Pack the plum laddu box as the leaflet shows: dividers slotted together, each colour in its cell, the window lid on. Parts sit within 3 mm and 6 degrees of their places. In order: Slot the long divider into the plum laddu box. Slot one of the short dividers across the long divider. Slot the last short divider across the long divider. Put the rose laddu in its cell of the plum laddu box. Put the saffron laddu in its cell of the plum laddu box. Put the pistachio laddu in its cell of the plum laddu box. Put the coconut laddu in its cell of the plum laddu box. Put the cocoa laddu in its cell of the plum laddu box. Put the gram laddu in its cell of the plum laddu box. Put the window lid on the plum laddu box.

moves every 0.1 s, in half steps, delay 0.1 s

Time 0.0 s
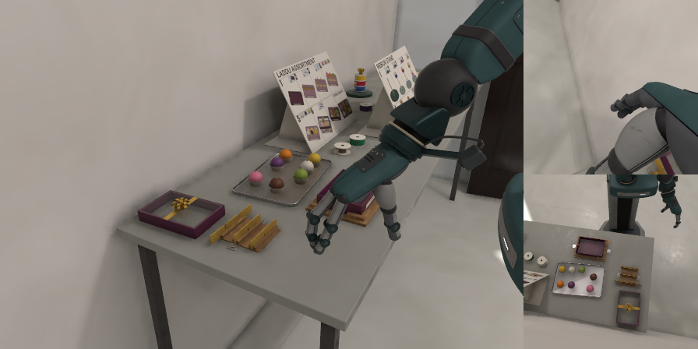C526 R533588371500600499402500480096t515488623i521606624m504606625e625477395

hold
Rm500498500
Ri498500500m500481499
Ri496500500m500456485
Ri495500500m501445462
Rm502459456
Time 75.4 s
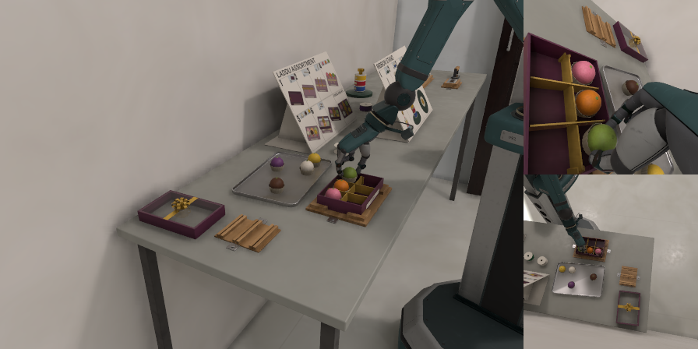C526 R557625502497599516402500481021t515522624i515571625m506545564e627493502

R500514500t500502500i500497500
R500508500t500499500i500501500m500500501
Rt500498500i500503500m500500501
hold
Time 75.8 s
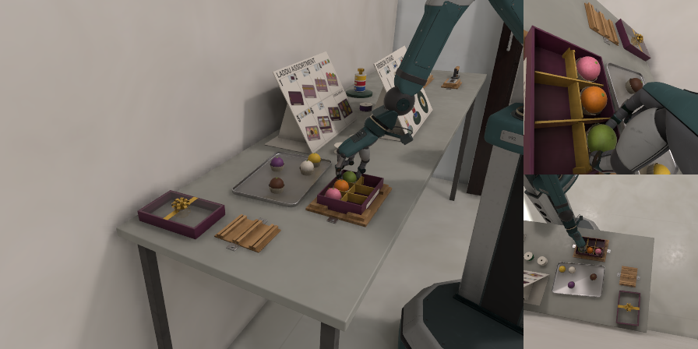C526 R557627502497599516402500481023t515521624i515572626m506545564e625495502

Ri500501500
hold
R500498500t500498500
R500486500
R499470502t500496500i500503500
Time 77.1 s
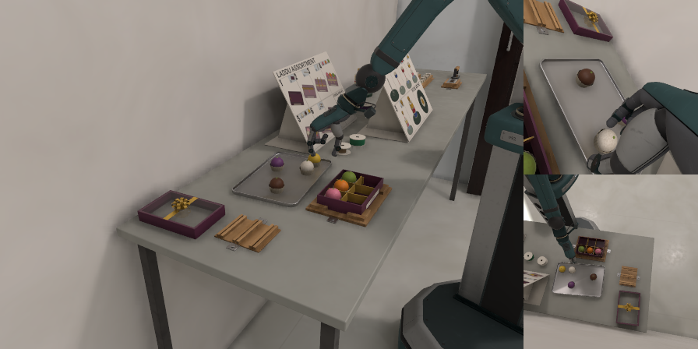C526 R539616519500600504400500509028t515517624i515576626m506544573e626495508

R453530549491520501500m500500501
R478534526
R495524509499502502500
hold
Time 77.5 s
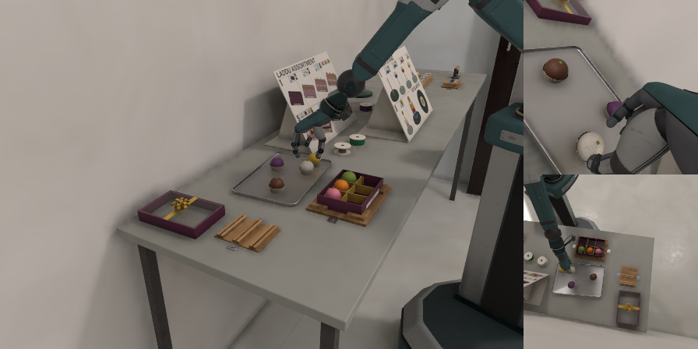C526 R531622527501600499402501521028t515517624i515576626m506544574e618503513

hold
hold
R499514502
R499528502500500500500
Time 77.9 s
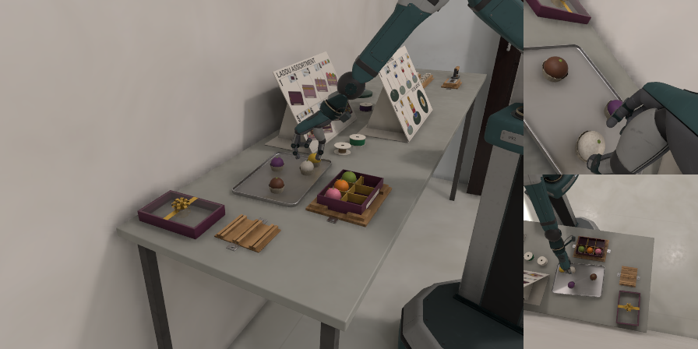C526 R531622527500600499402500521028t515517624i515576626m506544574e617504513

R499534502
R500530500t500505500i500495500
R500518500
R502508501t500505500i500495500
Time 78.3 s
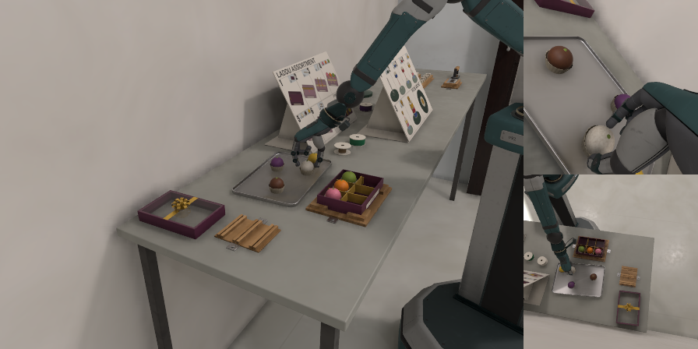C526 R531629527500600499402500522025t515519624i515574626m506544574e614507514

R502504501t500504500i500494500
Rt500501500i500497500
Rt500505499i500493498m500500498
Rt501510498i501490497m500500497
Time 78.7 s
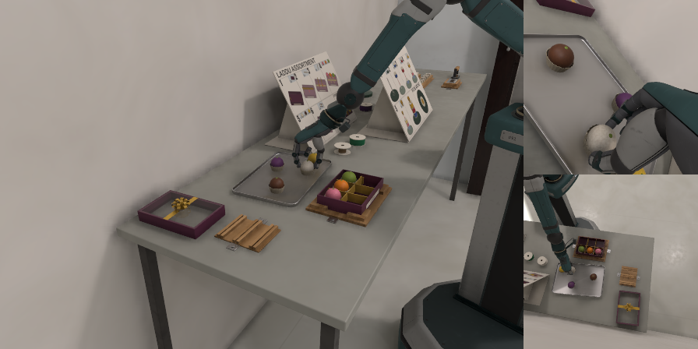C526 R531629527500600499402500522022t515521624i515571626m506544574e613508514

R501498498m500500497
R500484500t501511498i502490498m500500497
R500464500i501490498m500500497
R502440494m500500497
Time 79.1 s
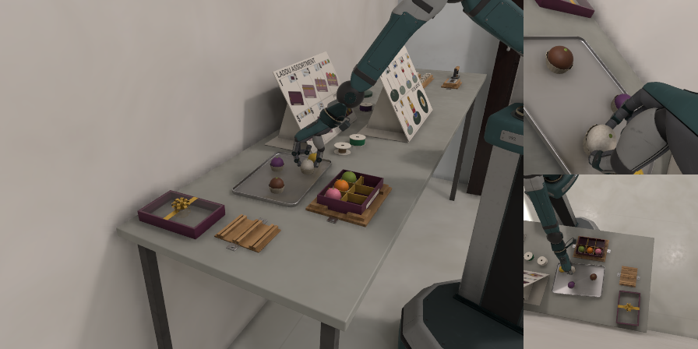C526 R531627527500600499402500522021t515522624i516570625m507544570e614507514

R507424481500496500500m500500497
R521432452500490500500
R534452421500486500500m500500497
R541474402500482500500
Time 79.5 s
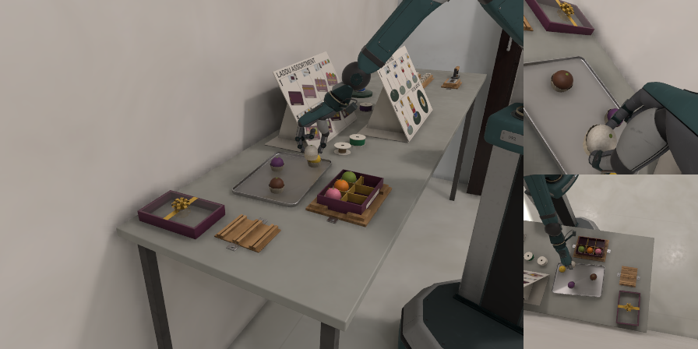C526 R533615523500600499402500518021t515522624i515570625m507544567e622499511

R543492394501480498500m500500497
R544500392499478497500
R545500391498478499500
R546500387500478500500t500510498m500501499
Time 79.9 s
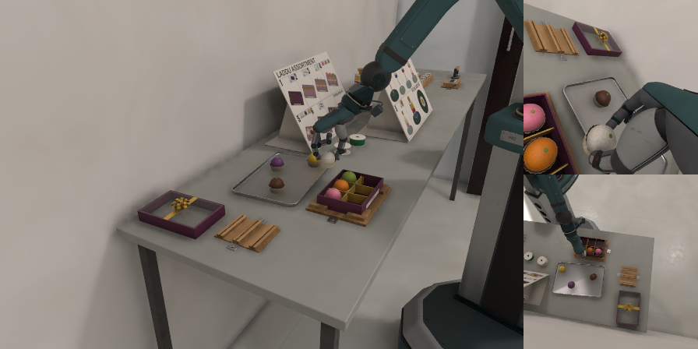C526 R542612502500600499400500504021t515522624i515570625m507544564e628493503

R545502389500476500500
R543512394498476499500
R538522403498480499500
R526534433498486499500
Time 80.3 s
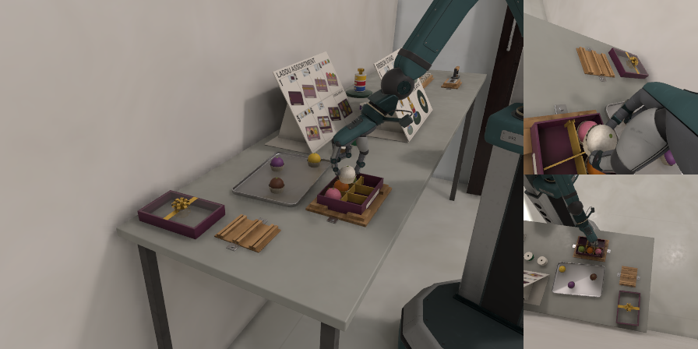C526 R552613478500600499401500486021t515522624i515570625m507545563e632490495

R513538464
R505526485
R502508494500498500500
hold
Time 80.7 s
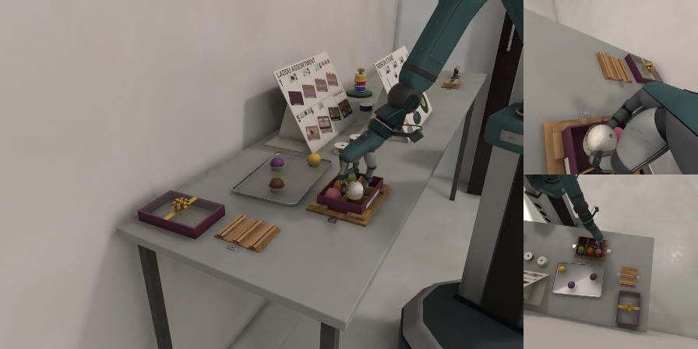C526 R554619471500600499402500481021t515522624i515570625m507545563e629493491

hold
R499510497
R499520497
R498526499
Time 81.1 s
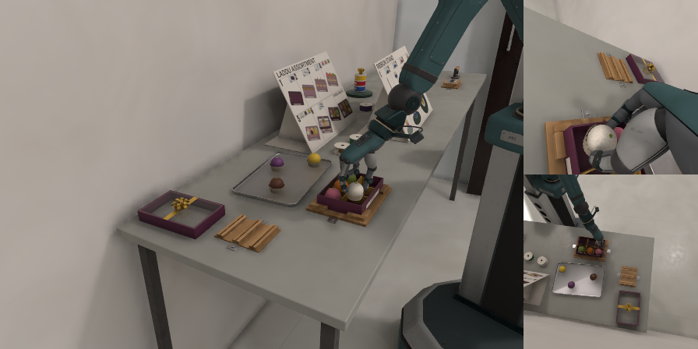C526 R554621471500600499402500481021t515522624i515570625m507545563e629493490

R500524500
R500524500
R500522500t499508499i501492499
R500516500t500503500i501497500
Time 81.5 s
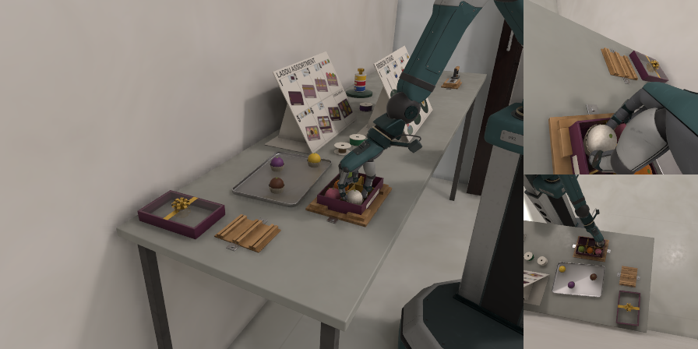C526 R554626471500600499402500481021t515522624i515570625m507545563e625496490

R500506500t500499500i500501500
Rt501498500i500502500
hold
hold
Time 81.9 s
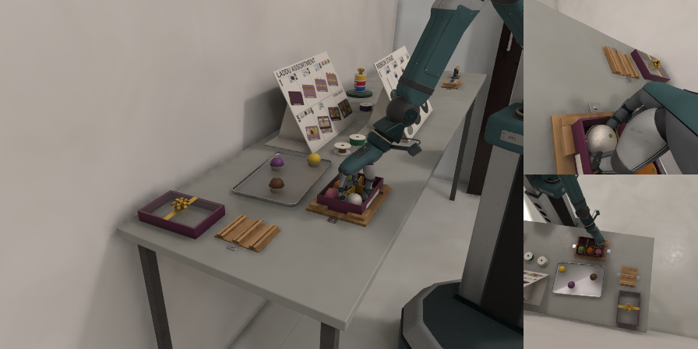C526 R554627471500600499402500481023t515520624i515572625m507545563e623497489

hold
hold
R500498500t501498500
R500488500
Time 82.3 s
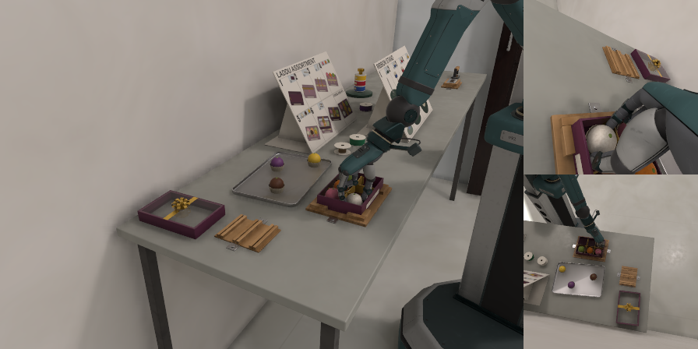C526 R554627471500600499402500481023t515520624i515572625m507545563e623497489

R499472502t501496500i500503500
R496458505500502500500i500502500
R486454510t500498500i500502500m500499503
R458458523502504501500t499500500i500501500m500499507
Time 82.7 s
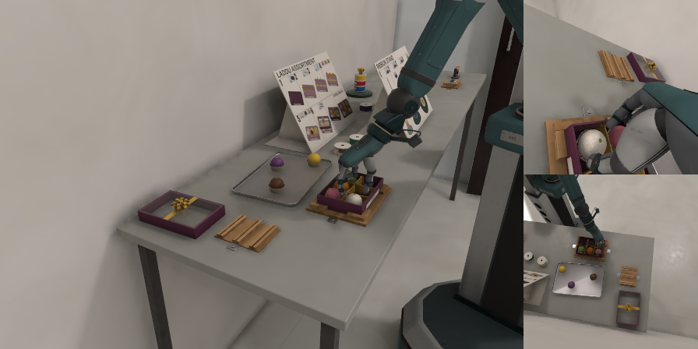C526 R554621471500600499402500481028t515517624i515575625m507545563e627495490

R430468541502508501500t500501500i500501500m500498507
R416484551503510499500i500501500m500500506
R411494556504508499500m500500505
R410500557504508501500
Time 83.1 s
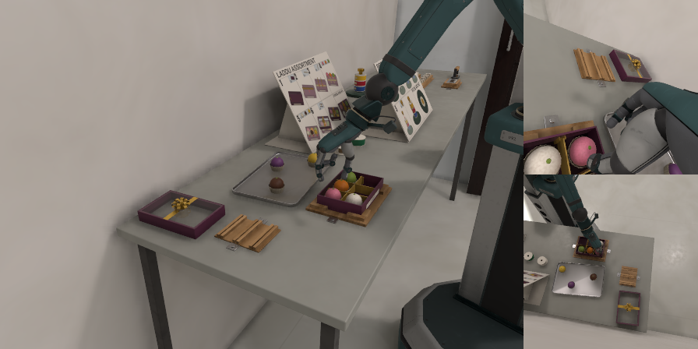C526 R539615480501600501401501487027t515517624i515576625m507543571e625495494

R410500557504508501500
R409500559504506501500
R410502557504506501500
R416510553503506503500
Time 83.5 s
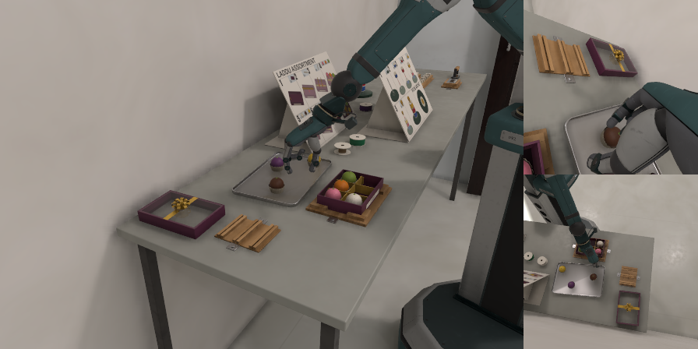C526 R520615492501600504400501492027t515518624i515576625m507543574e616503498

R426522548503504503500
R453532532
R478534515
R494520504
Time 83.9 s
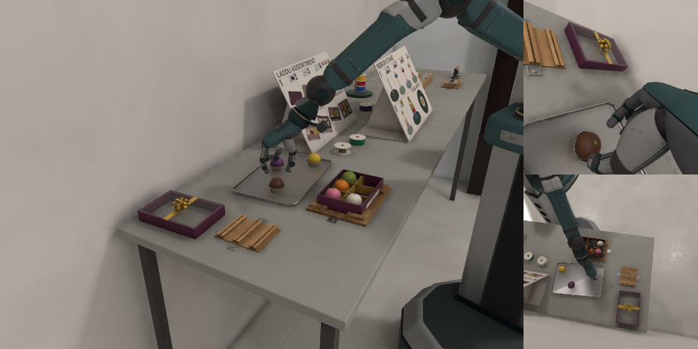C526 R507620500501600505400501494027t515518624i515576625m507543574e607514501

R499506502
R500502500500500500500
hold
R500500500
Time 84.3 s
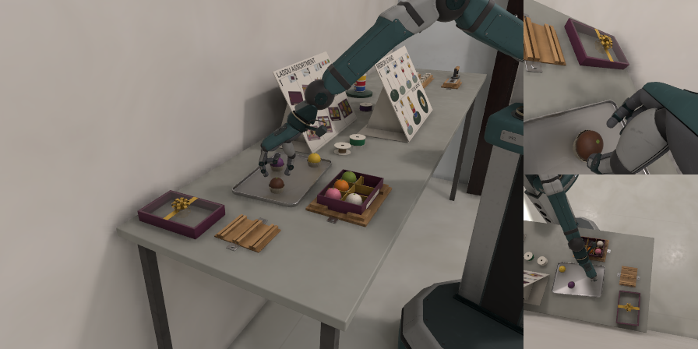C526 R507622500500600505400500494027t515518624i515576625m507543574e606516502

R502502501
R502514501
R503528499
R501532498
R500530500t500505500i500495500
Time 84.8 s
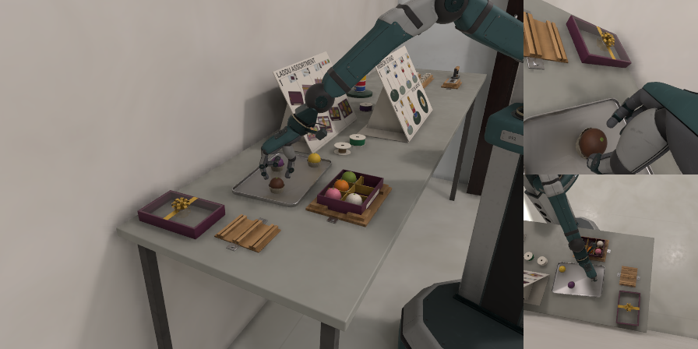C526 R507625500500600505400500494027t515518624i515576625m507543574e605518502

R500520500
R500508500i500495500
Rt499500500i500495500
R502502501t500502499i501496499
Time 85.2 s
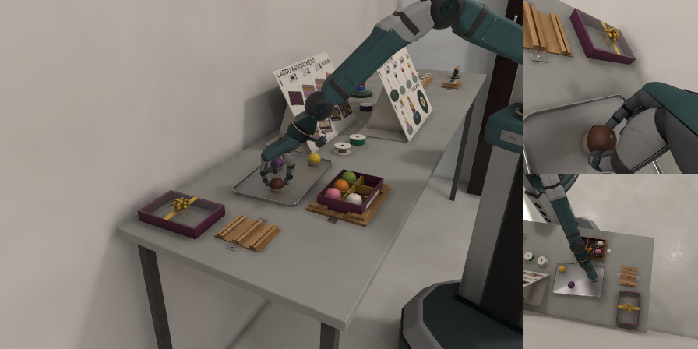C526 R507629500500600505400500494022t515521624i515572626m507543574e604520502

Rt500507499i501493499m500500498
Rt501511498i501491498m500500497
R500498500m500500497
R500484500t501511498i501490498m500500497
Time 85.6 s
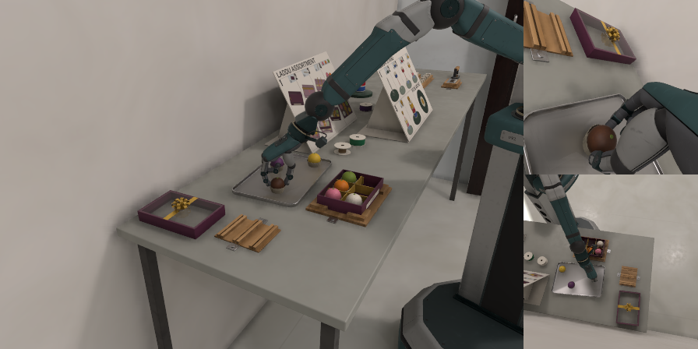C526 R507629500500600505400500494020t515522624i515570625m507543572e604520502

R501466498m500500497
R505442498m500500497
R515428495m500500497
R543432487500498500500
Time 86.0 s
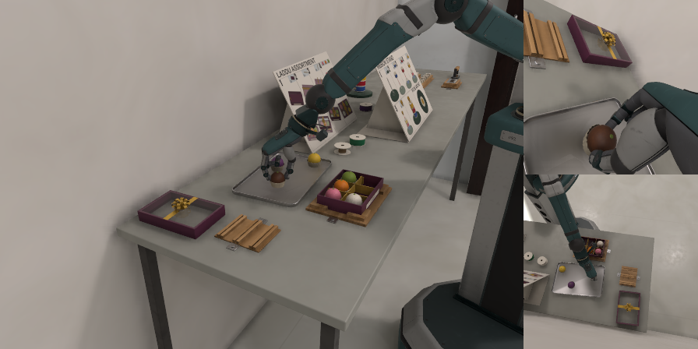C526 R507625500500600505400500494020t515522624i515570625m507543569e606516502

R574448477500496500500m500500497
R595470470500494500500
R604490469501494498500
R607500467501494498500m500501498
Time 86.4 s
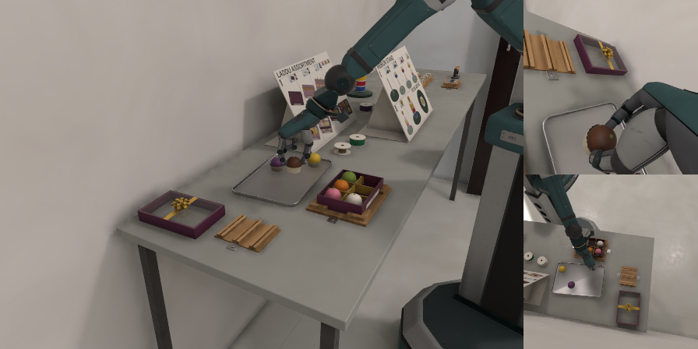C526 R521612496499600505400499492020t515522624i515570625m507544565e617502500

R607500466501494498500
R609500466501492498500
R605504467501492498500
R600514467501492498500
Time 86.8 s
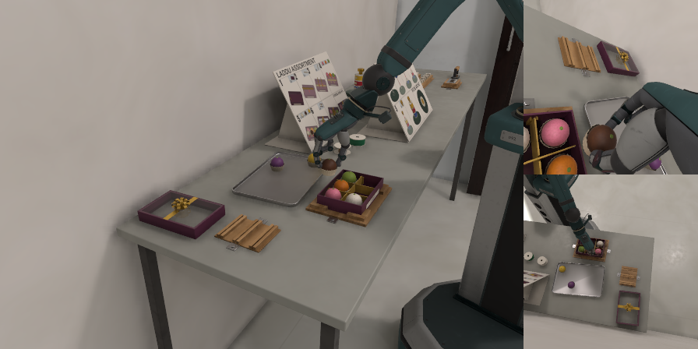C526 R544612489499600505401499486020t515522624i515570625m507544563e629492498

R589524470499492497500
R559534478
R527536488501498498500
R508526496501498498500
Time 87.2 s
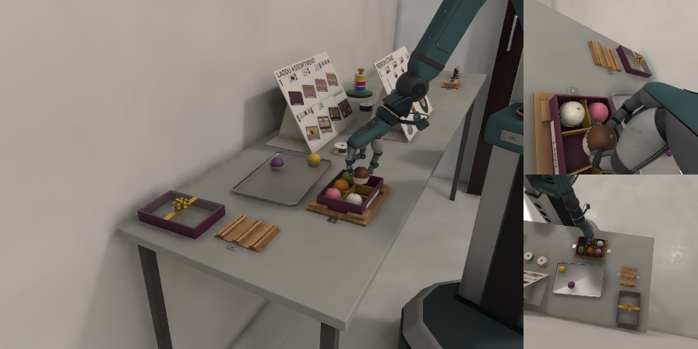C526 R561616484499600505402500481020t515522624i515570625m507544563e635488496

hold
R501500498
hold
hold
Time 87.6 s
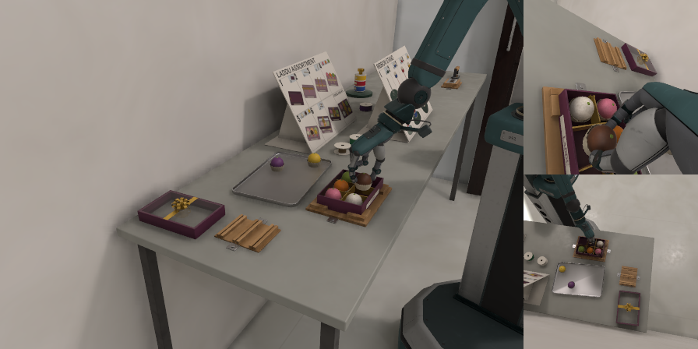C526 R562619483499600505402501481020t515522624i515570625m507544563e633490495

hold
R499510502
R497520501
R497524501
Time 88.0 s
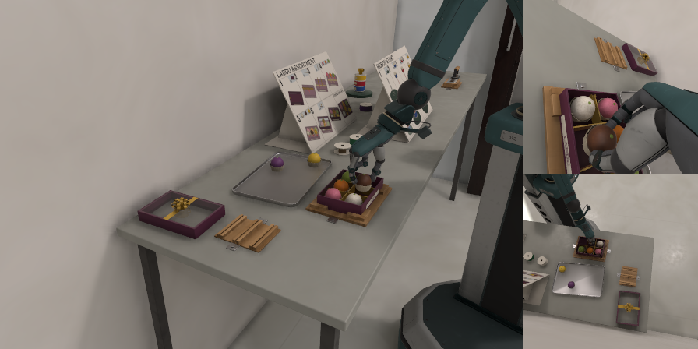C526 R562621483500600505402501481020t515522624i515570625m507544563e632490495

R498522499
R500522500
R500522500t501508499i501492499
R502516501t500503500i500497500
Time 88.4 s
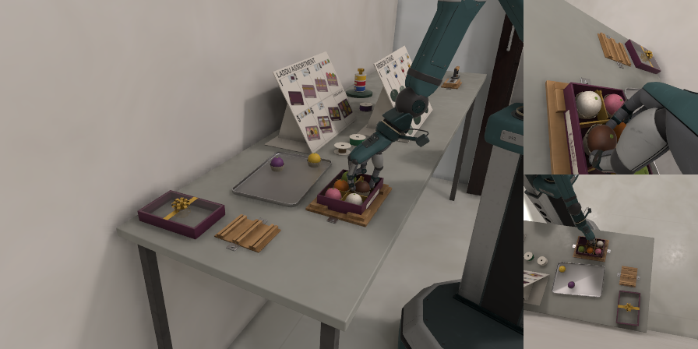C526 R562625483500600505402501481020t515522624i515570625m507544563e628493494

R500506500t500499500i500501500
Rt500497500i500503500
R500500500
hold
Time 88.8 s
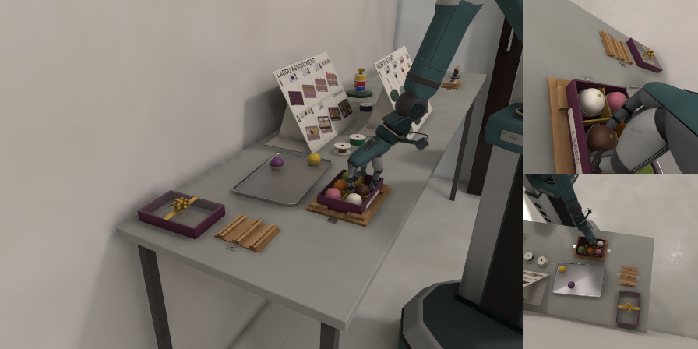C526 R562627483500600505402501481023t515520624i515573626m507544563e626494494

hold
R502486501
R499470502t500496500i500502500
R496454511499502502500t500498500i500503500m500500502
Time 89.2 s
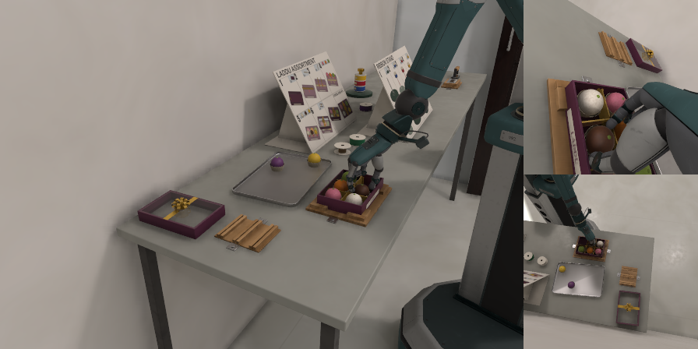C526 R562625483500600505402501481025t515519624i515574626m507544563e627494494

R490450524500506500500m500499505
R476460555502512501500m500499507
R462474584504516501500m500499507
R455488603504518499500m500500506
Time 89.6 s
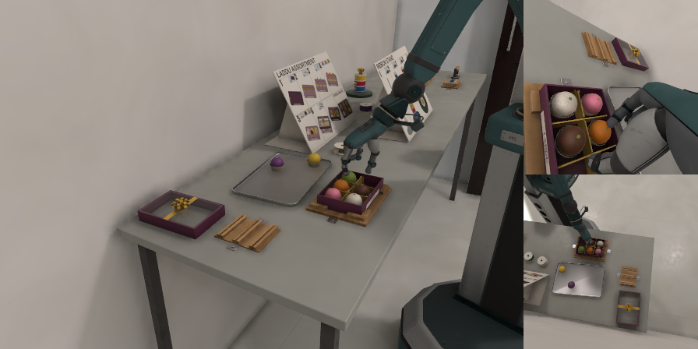C526 R559616491499600506401500487027t515518624i515576626m507543569e634489497

R453496609504520499500
R455500609504518501500
R455500609504518501500
R457500610504516499500
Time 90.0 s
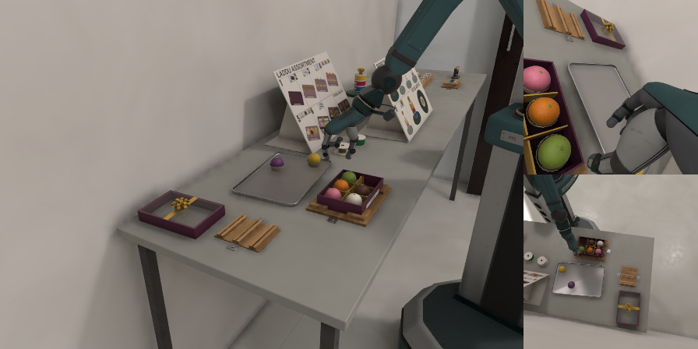C526 R549615512500600508400500500027t515518624i515576626m507543574e630491505

R457502612504514499500
R459510606504514501500
R463520595504512501500
R475530565
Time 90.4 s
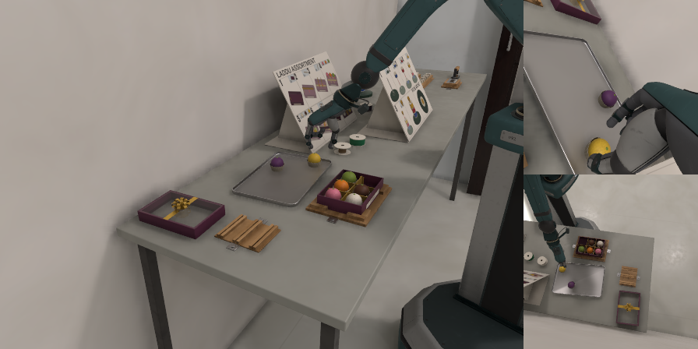C526 R541616532502599510400501510027t515518624i515576626m507543574e625496514

R488536534502502501500
R498526512
hold
R501500503
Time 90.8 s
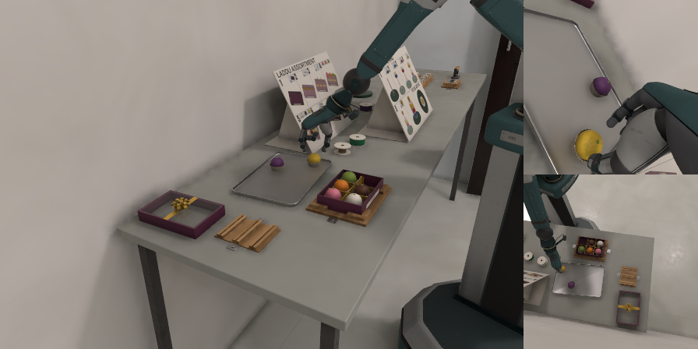C526 R537622541502599512401501513027t515518624i515576626m507543574e620502518

R499498502500500500500
R500500500
R501504498
R501514498
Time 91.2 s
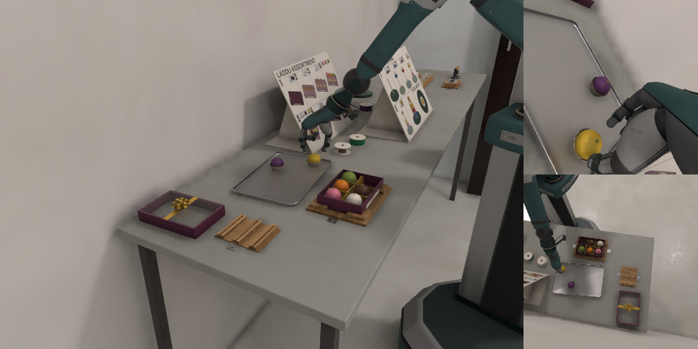C526 R537622541502599512401500513027t515518624i515576626m507543574e620502518

R503526499
R502532501
R500532500t500505500i500494500
R500520500
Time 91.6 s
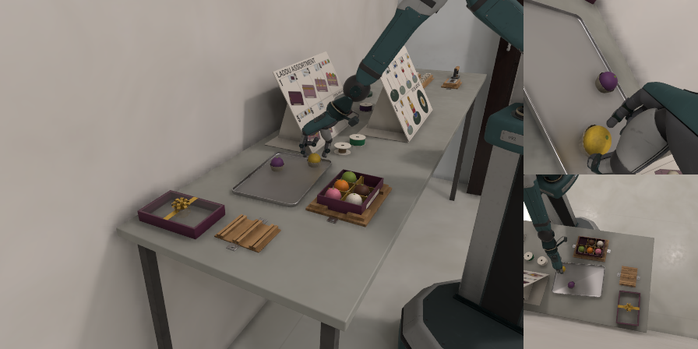C526 R538628541502599512401501513027t515518624i515576626m507543574e618504519

R501510498i500494500
Rt500499500i500498499
Rt501503500i501494499
Rt501507499i501491498m500500497
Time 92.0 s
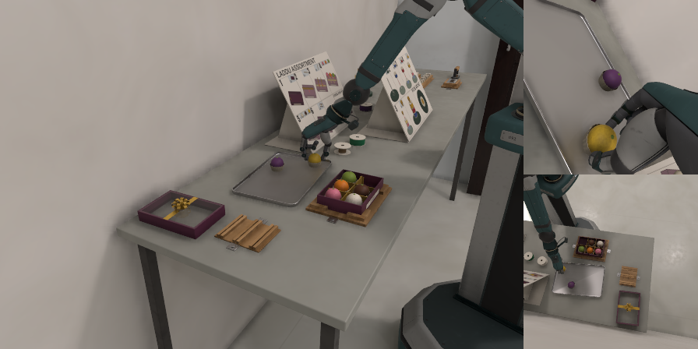C526 R538630541502599512401500513022t515520624i515572625m507543574e616506519

Rt501511498i501489498
R500498500m500500497
R500484500t501511498m500500497
R500466500m500500497
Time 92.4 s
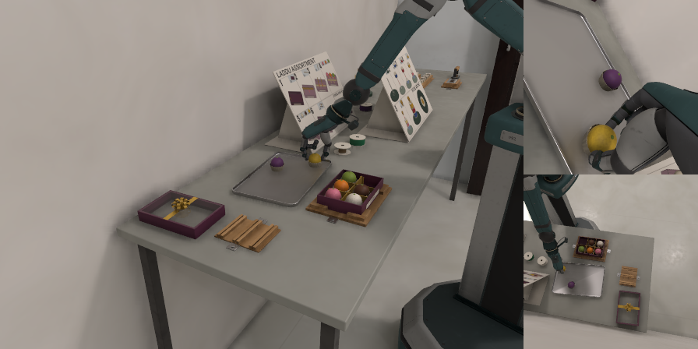C526 R538629541502599512401501513020t515522624i515570625m507544570e616506519

R503444497m500500497
R508430488500498500500m500500497
R525432464500494500500
R543446439500490500500m500500497
